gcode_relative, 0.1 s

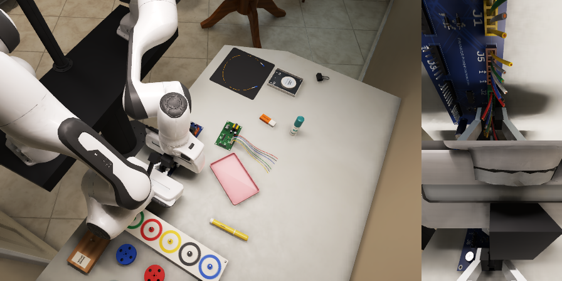R 560 -281 35, 6 91 -41, 100 -6 0, 7. L 577 -241 21, -1 -11 -99, 100 -6 0, 7. Camera 826 -553 859, -19 45 -87, 90 44 4

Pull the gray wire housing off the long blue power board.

T1 G91 G1 X-0.4 Y-1.3 Z0.0 A0.0 B0.0 C0.0 S0.4
T2 G91 G1 X-0.3 Y-1.1 Z0.2 A0.1 B-0.1 C-0.1 S0.0
